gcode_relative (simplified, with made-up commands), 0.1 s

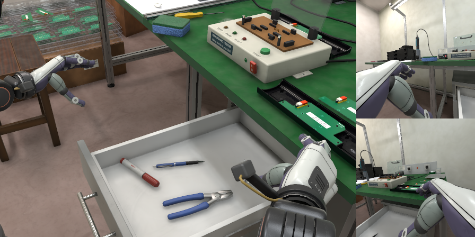R 519 -47 786, 0 80 -60, 90 26 34, 93, tips 15 -10 122, 21 103 119, 4 105 123, -13 105 119, -28 101 98. L 218 414 705, 80 6 -59, -34 -78 -53, 93, tips 15 10 122, 21 -103 119, 4 -105 123, -13 -106 119, -28 -102 98. Camera 256 -433 1198, 19 78 -60, 97 -24 0

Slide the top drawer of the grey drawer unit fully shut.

T2 G91 G1 X-10.4 Y-16.1 Z-11.2 A4.1 B0.4 C-0.2 S93.1
